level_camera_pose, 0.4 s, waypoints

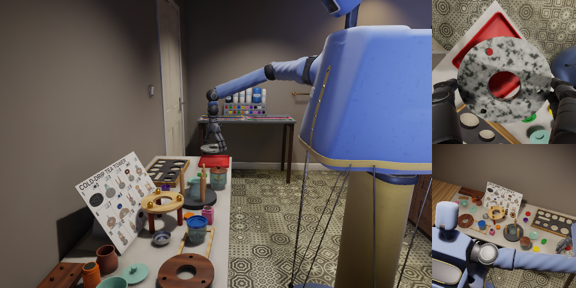R -21 531 1791, 0 100 -1, 65 -1 -76, 152, tips 0 -101 171, 15 99 172, -15 99 172. Base. Camera 661, 0 27 96, 100 1 0
R495633698500600499565499424152t500500500i500500500m500500500 B500500500

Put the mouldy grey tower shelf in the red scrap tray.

R496650706500600500565500424152t500519508i500484507m500486506
